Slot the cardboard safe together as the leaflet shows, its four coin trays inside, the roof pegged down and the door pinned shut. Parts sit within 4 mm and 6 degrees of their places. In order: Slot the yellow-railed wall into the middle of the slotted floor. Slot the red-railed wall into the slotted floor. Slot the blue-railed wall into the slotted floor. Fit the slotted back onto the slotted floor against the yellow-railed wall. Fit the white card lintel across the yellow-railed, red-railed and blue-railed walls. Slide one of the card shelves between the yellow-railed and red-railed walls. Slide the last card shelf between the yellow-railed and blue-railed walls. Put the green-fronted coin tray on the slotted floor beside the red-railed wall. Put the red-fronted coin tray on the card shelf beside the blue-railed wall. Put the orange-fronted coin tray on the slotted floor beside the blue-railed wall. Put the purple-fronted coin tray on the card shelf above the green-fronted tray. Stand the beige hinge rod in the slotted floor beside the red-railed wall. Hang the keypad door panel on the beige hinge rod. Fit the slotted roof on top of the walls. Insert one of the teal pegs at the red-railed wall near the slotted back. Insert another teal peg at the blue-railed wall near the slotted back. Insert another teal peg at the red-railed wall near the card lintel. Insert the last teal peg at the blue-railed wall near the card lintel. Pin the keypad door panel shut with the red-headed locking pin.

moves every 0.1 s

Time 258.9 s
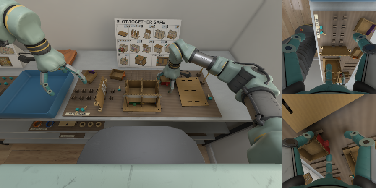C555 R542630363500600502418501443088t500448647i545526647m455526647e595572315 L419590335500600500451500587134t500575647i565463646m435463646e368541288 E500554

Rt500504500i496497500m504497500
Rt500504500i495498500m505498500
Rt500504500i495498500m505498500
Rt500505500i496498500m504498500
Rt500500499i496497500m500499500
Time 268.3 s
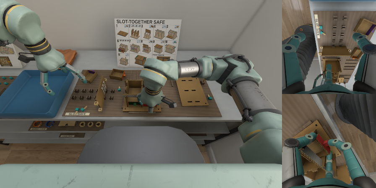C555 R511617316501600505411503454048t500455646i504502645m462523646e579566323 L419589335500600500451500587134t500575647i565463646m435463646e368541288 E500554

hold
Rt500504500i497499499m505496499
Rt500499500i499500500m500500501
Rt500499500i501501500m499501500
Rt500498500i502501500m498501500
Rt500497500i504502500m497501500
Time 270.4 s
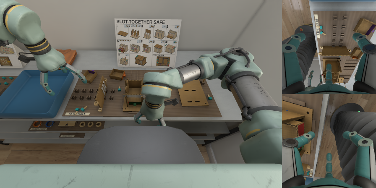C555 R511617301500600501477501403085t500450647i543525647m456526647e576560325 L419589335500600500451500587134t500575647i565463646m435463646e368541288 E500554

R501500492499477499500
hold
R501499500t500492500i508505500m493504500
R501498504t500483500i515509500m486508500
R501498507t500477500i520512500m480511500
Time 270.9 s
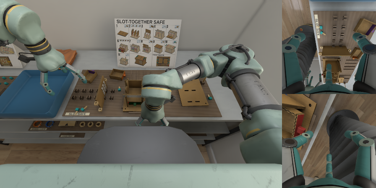C555 R511618300501600500497500400100t500442647i550529647m450529647e575558326 L419589335500600500451500587134t500575647i565463646m435463646e368541288 E500554

R501499509t500482499
R501499509t500490499
R501499510t500497500
R501499507
R501499504t500501500
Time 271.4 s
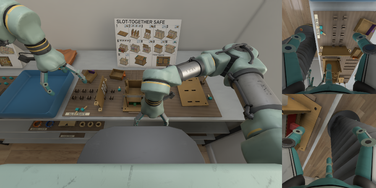C555 R511618304501600500497500400134t500424647i564537647m435537647e577557325 L419589335500600500451500587134t500575647i565463646m435463646e368541288 E500554

Rt500501500
hold
hold
R501495491 L507502505500508500500t500491500i492505500m508505500
R501489483 L515507512500517501500t500487500i489506500m511506500
R501473482 L525513521500529501500i489506500m511506500
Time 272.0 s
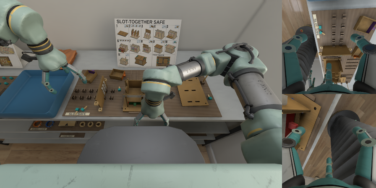C555 R511616303501600500497500400134t500425647i565537647m435537647e576557325 L421590337500600500458500591118t500567647i558466646m442466646e370541290 E500554

R502458487 L533517527500538501500t500494500i490506500m511506500
R505445494 L539521533500545500500t500496500i495503500m505503500
R510442500500501500500 L542523536500549500500t500496500i495503500m504503500
R524448508500504501500 L544524537500551500500t500494500
R538459515500508500500 L545524537500552500500t500501500i494504500m507504500
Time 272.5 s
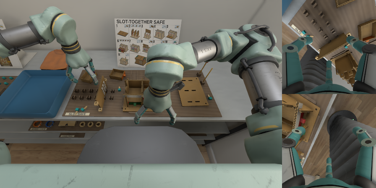C555 R514596301500600501496501400134t500425647i565537647m435537647e579543325 L437600351499600499522501598098t500558647i548472646m451472646e384542306 E500554

R550475521499510500500 L545524537500552500500t500501500i499501500m501501500
R557487524499511500500 L545523538501553500500t500499500i498501500m502501500
R559495526500512500500 L544524538501553500500t500496500i502499500m498499500
R559498526500512500500 L544524538501553500500
R559499526500512500500 L543524537500552500500
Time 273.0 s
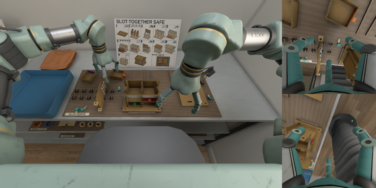C555 R536590311500600500479500402134t500425647i565537647m435537647e606538311 L456611367498600499584502554093t500556647i547473646m453473646e404544320 E500554

R559499526500512500500 L542523536500551500500
R559499525501512499500 L539522534501548500500
R559498525501512499500 L535519531501544500500
R558498525501512499500 L528516525501536500500
R557498526500512499500 L521511518501527500500
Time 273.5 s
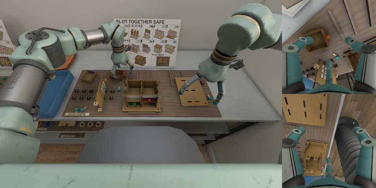C555 R562589322500600500462500407134t500425647i565537647m435537647e625539292 L472621382498600500599502488094t500555647i547473646m453473646e428549328 E500554

R554499524500511499500 L512506510501516499500
R549499522500510499500
R538498517501508500500
R527498512501506500500 L499499499500500500500
R515498506
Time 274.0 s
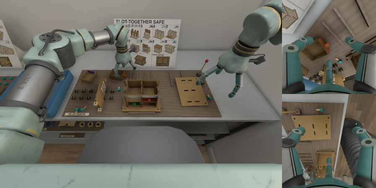C555 R582589331499600500450500414134t500425647i565537647m435537647e632539282 L475622385498600501597502474094t500555647i547473646m453473646e433550329 E500554

hold
R501499500500500499500 L499498498
hold
hold
hold
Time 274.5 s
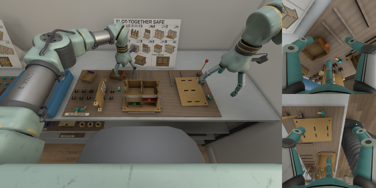C555 R584590332500600500449500414134t500425647i565537647m435537647e632539281 L475622385498600500597502474094t500555647i547473646m453473646e434550329 E500554

hold
R498498499 L498499498
R497498499 L497499498
L496499498
hold
R498498498
